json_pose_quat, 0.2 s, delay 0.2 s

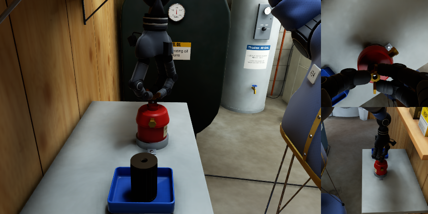R 582 7 138, 2 2 -100, -58 -81 -3, 6, tips 0 -17 159, 15 11 160, -15 12 159. Camera 511 631 389, 7 -91 -41, -100 -9 2
{"arm": {"position": [0.582, 0.007, 0.138], "rotation": [0.012, -0.952, 0.306, -0.009], "gripper": 0.006, "thumb": [0.000, -0.017, 0.159], "index": [0.015, 0.011, 0.160], "middle": [-0.015, 0.012, 0.159]}}

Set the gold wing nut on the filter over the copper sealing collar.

{"arm": {"position": [0.582, 0.007, 0.129], "gripper": 0.000, "thumb": [0.000, -0.013, 0.157], "index": [0.015, 0.008, 0.158], "middle": [-0.015, 0.009, 0.158]}}
